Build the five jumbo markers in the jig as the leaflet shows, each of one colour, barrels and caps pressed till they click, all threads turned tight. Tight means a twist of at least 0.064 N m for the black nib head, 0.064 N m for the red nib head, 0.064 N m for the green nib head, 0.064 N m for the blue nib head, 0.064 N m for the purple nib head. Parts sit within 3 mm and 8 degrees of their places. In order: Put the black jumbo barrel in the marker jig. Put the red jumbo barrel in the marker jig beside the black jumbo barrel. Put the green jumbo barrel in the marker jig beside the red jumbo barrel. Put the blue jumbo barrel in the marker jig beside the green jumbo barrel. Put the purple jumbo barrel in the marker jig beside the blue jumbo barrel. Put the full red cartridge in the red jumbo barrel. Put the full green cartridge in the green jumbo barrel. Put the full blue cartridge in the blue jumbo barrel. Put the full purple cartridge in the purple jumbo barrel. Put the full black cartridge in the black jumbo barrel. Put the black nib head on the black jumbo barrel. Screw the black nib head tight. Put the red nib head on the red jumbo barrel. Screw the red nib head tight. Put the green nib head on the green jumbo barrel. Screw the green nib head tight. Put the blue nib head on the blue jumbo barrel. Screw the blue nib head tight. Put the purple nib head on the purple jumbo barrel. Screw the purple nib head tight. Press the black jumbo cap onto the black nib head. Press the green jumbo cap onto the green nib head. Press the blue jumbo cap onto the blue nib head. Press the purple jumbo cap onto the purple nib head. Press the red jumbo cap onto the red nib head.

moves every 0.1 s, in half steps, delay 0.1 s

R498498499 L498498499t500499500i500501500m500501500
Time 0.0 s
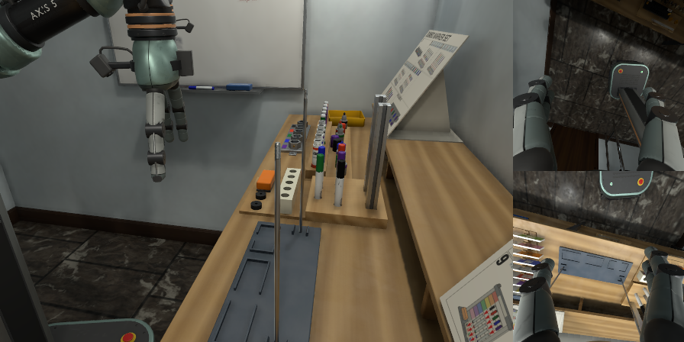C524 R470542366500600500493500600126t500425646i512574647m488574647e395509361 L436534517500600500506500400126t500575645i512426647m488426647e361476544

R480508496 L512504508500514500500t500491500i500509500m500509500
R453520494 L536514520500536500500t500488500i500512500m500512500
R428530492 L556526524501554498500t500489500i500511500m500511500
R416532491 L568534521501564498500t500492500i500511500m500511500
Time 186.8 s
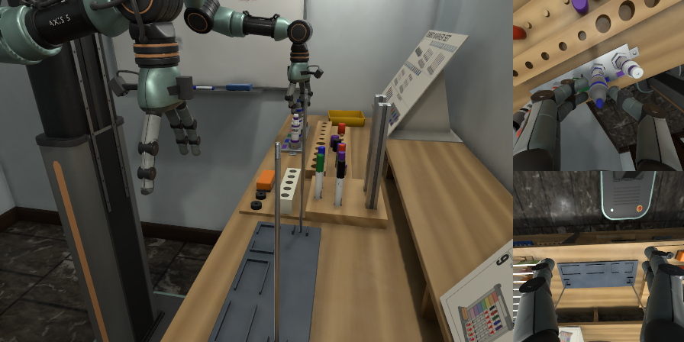C524 R468551374500600500522500598126t500425646i512574647m488574647e391503390 L535568531500600500442500418029t500524645i512478646m488477646e459495548

L500498500502388501500
L500498500502384501500
L500498497500386500500
L500498497500386500500
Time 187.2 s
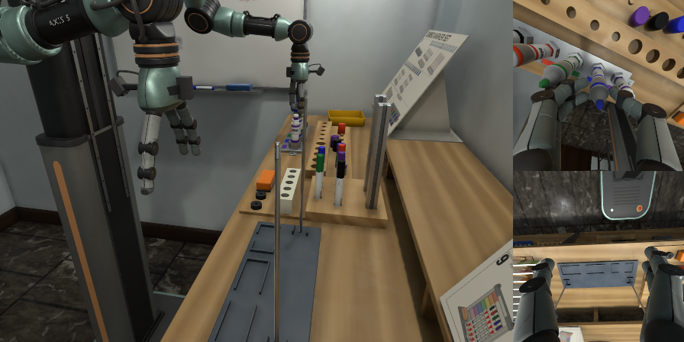C524 R468551374500600500522500598126t500425646i512574647m488574647e391503390 L536568531500600500524500403029t500524645i512478646m488477646e460495548

L498498499500408500500
L499498502500450500500
hold
L498498499
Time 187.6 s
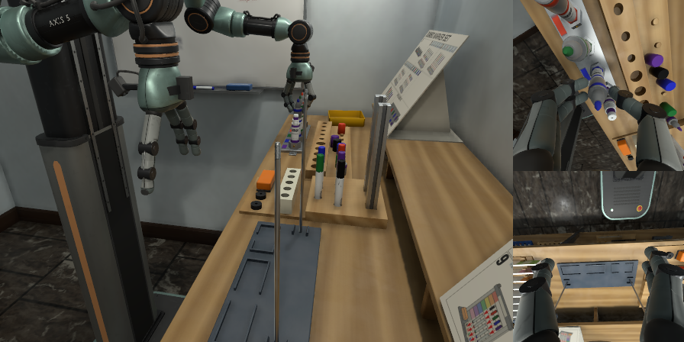C524 R468551374500600500522500598126t500425646i512574647m488574647e391503390 L536568531500600499577500436029t500524645i512478646m488477646e460495548

hold
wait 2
L498496499
L498496496
hold
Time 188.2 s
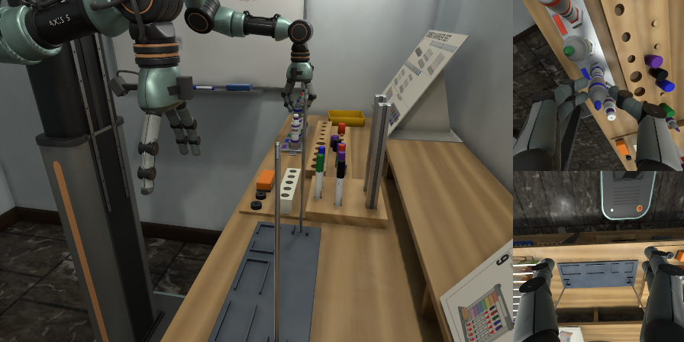C524 R468551374500600500522500598126t500425646i512574647m488574647e391503390 L536568531500600499577500436029t500524645i512478646m488477646e460495548

L498498499
hold
Lt500497500i500503500m500503500
L497498500501502498500t500496500i500505500m500504500
L497498500501508498500t500496500m500504500
L498498499500534500500t500496500i500505500m500504500
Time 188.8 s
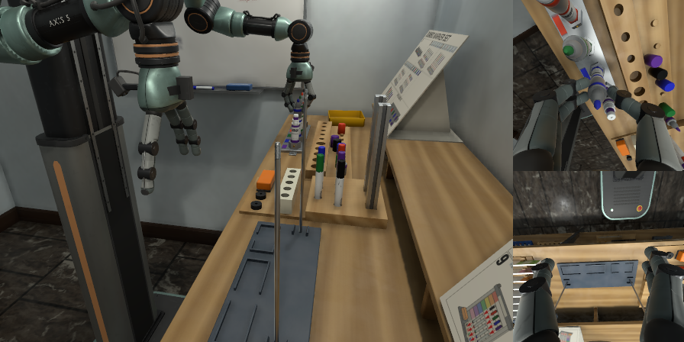C524 R468551374500600500522500598126t500425646i512574647m488574647e391503390 L536568531500600500576499435024t500521645i512481647m488480646e459495548

L498498499500566500500t500501500i500505500m500500501
L497498497500590500500t500499500i500501500m500501500
L497500497500604500500t500496499i500502499m500503499
L497500497500614500500t500492498i500504498m500505498
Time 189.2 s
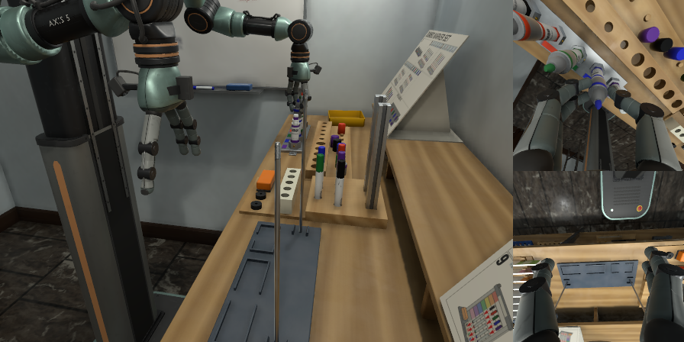C524 R468551374500600500522500598126t500425646i512574647m488574647e391503390 L536568531500600500533500406022t500521646i512482647m488481647e459495548

L496500499500614500500t500491497i500506498m500507498
L496498499500614500500i500506498
L497498500498616499500t500491497i500507498m500507498
L497498500498616499500
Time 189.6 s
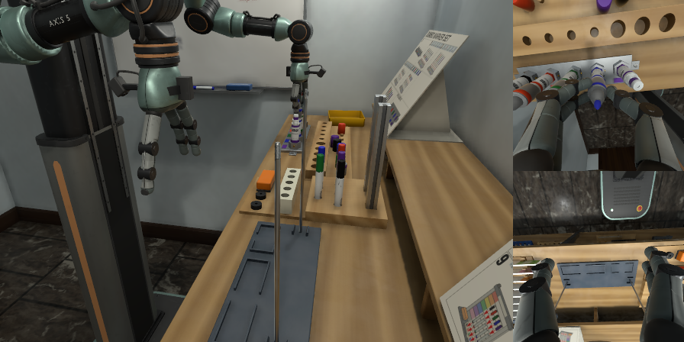C524 R468551374500600500522500598126t500425646i512574647m488574647e391503390 L536568531500600500452500412020t500519645i512483646m488481647e459495548

L497498500500614500500i500506498
L497498500500614500500
L499498502500616500500
L499500502498616499500
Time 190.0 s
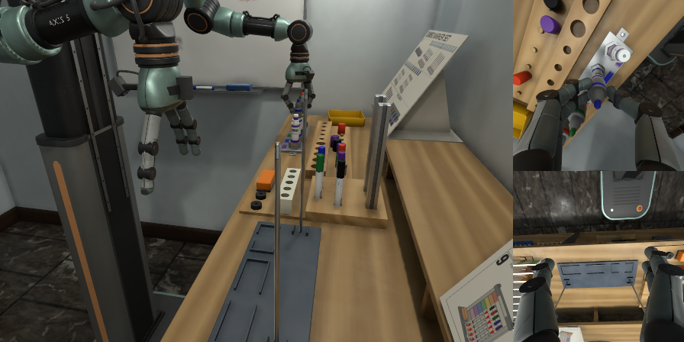C524 R468551374500600500522500598126t500425646i512574647m488574647e391503390 L535568531500600500402500479019t500519645i512483646m488482647e459495548

L500500500498612499500
L500498500500614500500
L500500500501614498500
L500500500498614499500
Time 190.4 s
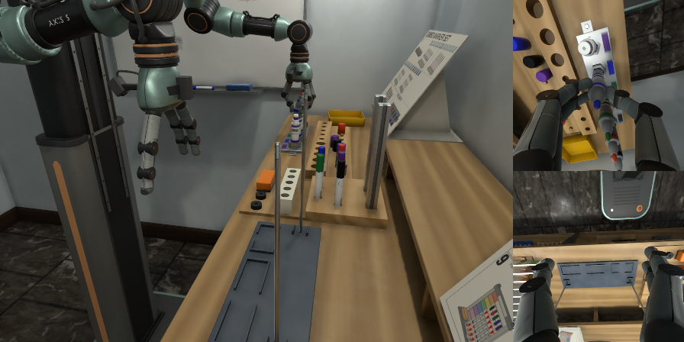C524 R468551374500600500522500598126t500425646i512574647m488574647e391503390 L535568531500600500419500559019t500519645i512483646m488482647e459495548

L500500500500616500500
L500500500500616500500
L500500497500614500500
L500500497498614499500
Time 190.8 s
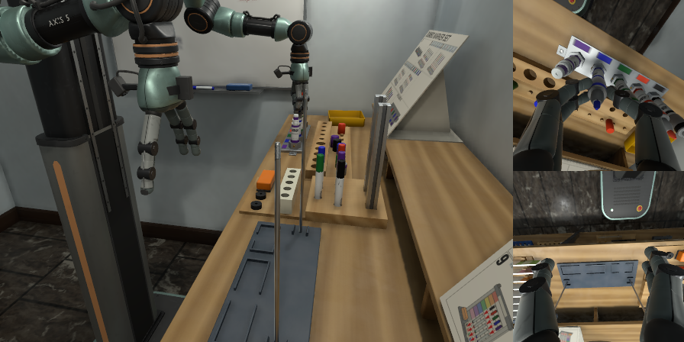C524 R468551374500600500522500598126t500425646i512574647m488574647e391503390 L536568532500600500491500600019t500519645i512483646m488482647e459495548

L500500497498616499500
L500500497500614500500
L500500497500616500500
L500500497500612500500
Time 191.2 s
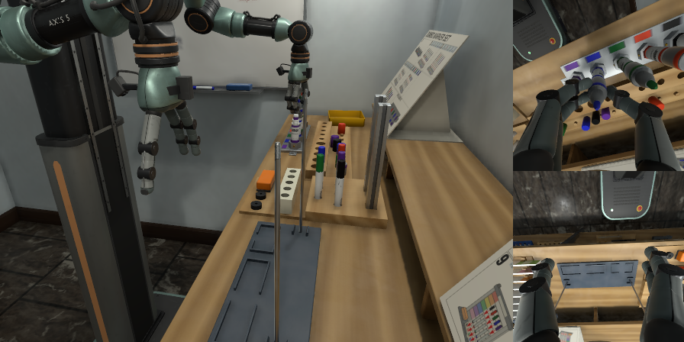C524 R468551374500600500522500598126t500425646i512574647m488574647e391503390 L536568532500600500570500572019t500519645i512484646m488482646e460495548

L500500497498612499500
L498500496498610499500
L497500497500582500500
L497500497500536500500
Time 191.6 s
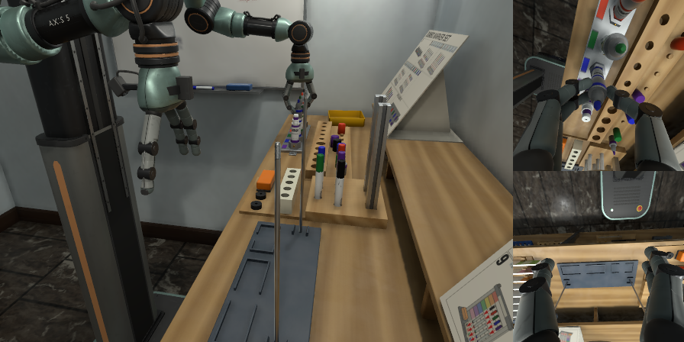C524 R468551374500600500522500598126t500425646i512574647m488574647e391503390 L536569531500600500600500500019t500519645i512484646m488482646e460495548

hold
hold
L498498499500496500500t500492497m500506498
L498496499500488500500t500497499i500502499m500503499
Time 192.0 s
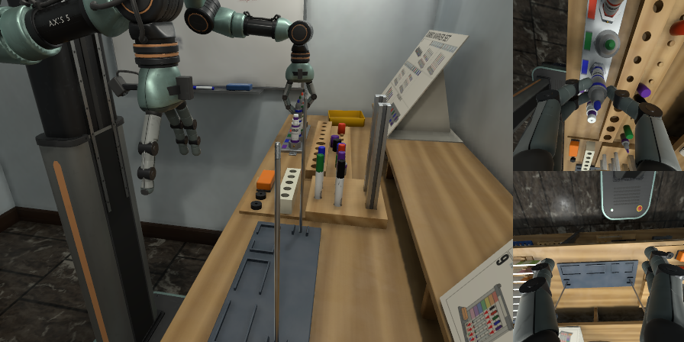C524 R468551374500600500522500598126t500425646i512574647m488574647e391503390 L536569531500600500600500491019t500519645i512484646m488482646e460495547

L498496499500462500500t500501500i500499500m500499500
L498498499500432500500t500502500i500498500m500498500
L498498499500408500500t500503500i500497500m500497500
L497498500500394500500t500503500i500497500m500497500
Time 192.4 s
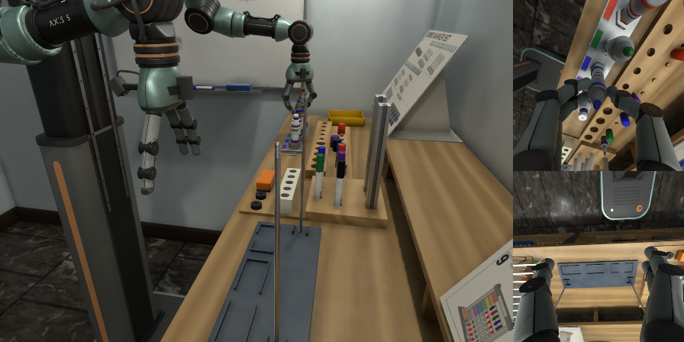C524 R468551374500600500522500598126t500425646i512574647m488574647e391503390 L536568531500600499596500527023t500521645i512482646m488480647e460495548

L497496500502388501500
L497498500502388501500i500497500
L498498499500384500500t500501500
L497498500500386500500
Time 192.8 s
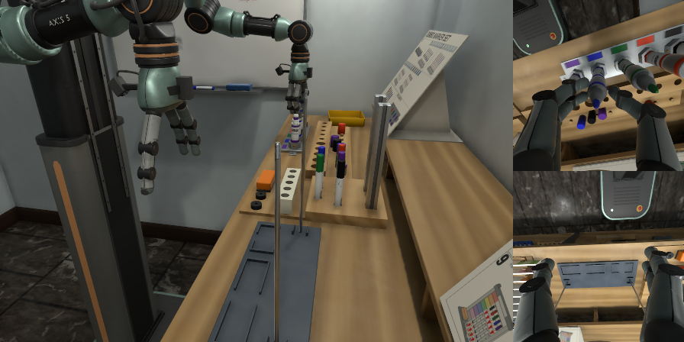C524 R468551374500600500522500598126t500425646i512574647m488574647e391503390 L536568531500600500545500589028t500523645i512479646m488477647e460495548

L497498500502386501500
L497498500502386501500
L497498497500386500500
L497498497500384500500
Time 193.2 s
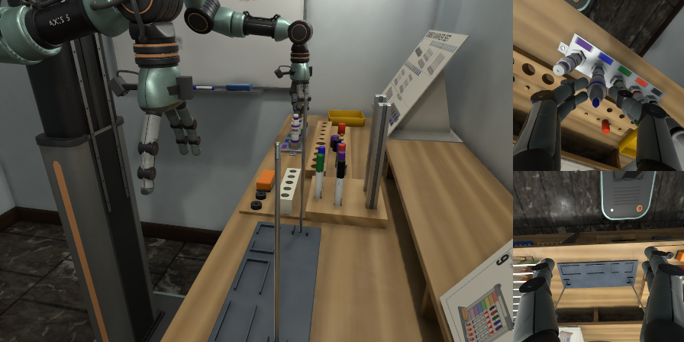C524 R468551374500600500522500598126t500425646i512574647m488574647e391503390 L536568531500600500463500593029t500524645i512477646m488477647e459495548

L496498499500388500500
L497498500500386500500
L498498499500386500500
L498498499502386501500
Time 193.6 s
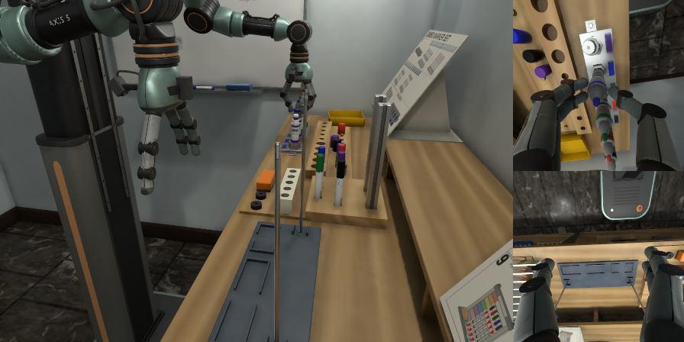C524 R468551374500600500522500598126t500425646i512574647m488574647e391503390 L535568531500600500406500534029t500524645i512477646m488477647e459495548

L498498496502386501500
L498498496500388500500
L498498499500400500500
L497498500500444500500
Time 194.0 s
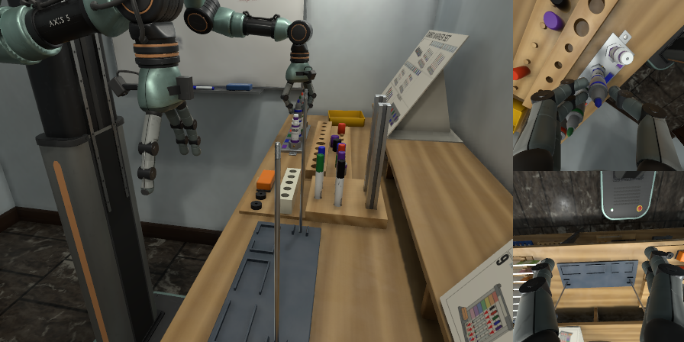C524 R468551374500600500522500598126t500425646i512574647m488574647e391503390 L535568531500600500412500453029t500524645i512477646m488477647e459495548

L498498499
L498498499500498500500
hold
Lt500495500i500505500m500505500
L498498499501502498500
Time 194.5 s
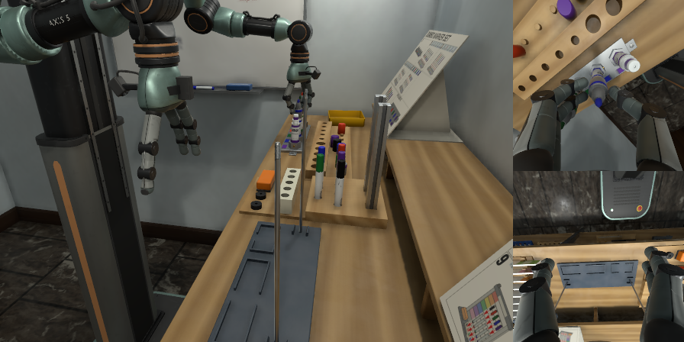C524 R468551374500600500522500598126t500425646i512574647m488574647e391503390 L535568531500600500421499439029t500524645i512477646m488477647e459495548

L498498499501514498500m500505500
L498498499500544500500t500501500i500505500m500506500
L497498500500574500500t500499500i500501500m500501500
L497500500500598500500t500496499i500502499m500503499
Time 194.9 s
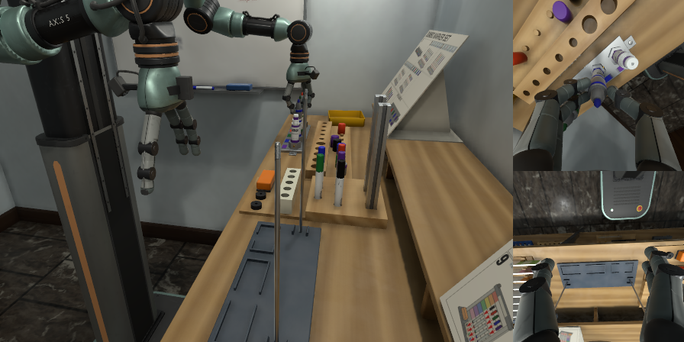C524 R468551374500600500522500598126t500425646i512574647m488574647e391503390 L535568531500600500413500451022t500521646i512481647m488482647e459495548

L497500500500608500500t500491497i500504498m500503498
L498500499500614500500t500490497i500506498m500505498
L498498499500616500500m500505498
L500498500500614500500i500507498m500506498
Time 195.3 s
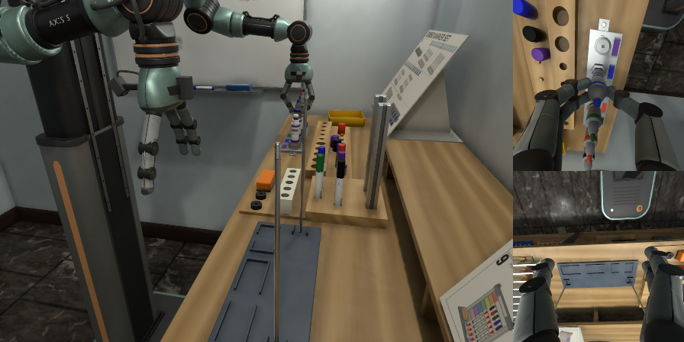C524 R468551374500600500522500598126t500425646i512574647m488574647e391503390 L535569531500600500403500526020t500519645i512482646m488483646e459495548

L500498500498612499500
L498498499498612499500
L498498499500612500500
L500500500500612500500
